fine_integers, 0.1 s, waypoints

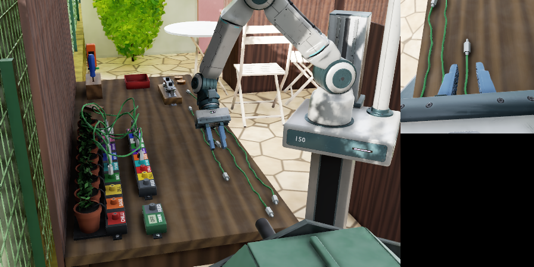R 355 -286 77, 53 47 -70, 66 -75 -1, 29. Base. Camera 1598 256 699, -83 -40 -39, -44 90 0
35491,-28604,7725,-24972,-9397,-10387,2858,0,0,0

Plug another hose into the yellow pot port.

36216,-27808,6725,-24916,-9009,-10855,2858,-2,-5,1
